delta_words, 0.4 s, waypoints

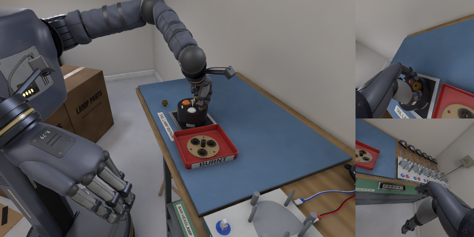R -132 289 195, 0 100 0, 98 0 -18, 96, tips 15 -12 123, 21 106 124, 4 106 125, -13 107 122, -28 104 102. L 93 392 622, 0 100 -1, -38 -1 -93, 28, tips 14 -26 124, 24 -68 125, 7 -68 126, -10 -41 65, -21 -39 60. Base. Camera 497, 1 59 81, 100 -1 0

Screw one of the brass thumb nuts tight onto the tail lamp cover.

R right 0 L near 1 ccw 47 tipleft 1 open 1t500500500m500500500r500500500l500500500 B500500500
